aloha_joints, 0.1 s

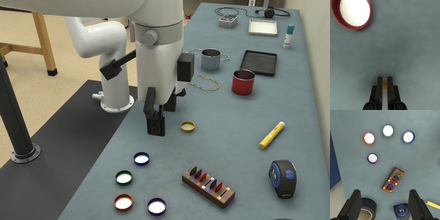R joints 54 -18 -14 119 -7 78 -140, 374 -102 212, 3 -3 -100, -3 100 -3, 70. L joints 40 -36 -14 164 -11 51 -80, 301 211 27, 1 0 -100, -91 41 -1, 7. Camera 514 -540 552, -24 78 -58, 96 28 -1
[0.691, -0.625, -0.246, 2.854, -0.189, 0.898, -1.390, 0.08, 0.940, -0.323, -0.245, 2.086, -0.117, 1.369, -2.439, 0.79]

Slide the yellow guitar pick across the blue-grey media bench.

[0.712, -0.649, -0.243, 2.876, -0.193, 0.911, -1.430, 0.10, 0.943, -0.345, -0.222, 2.139, -0.158, 1.332, -2.428, 0.44]
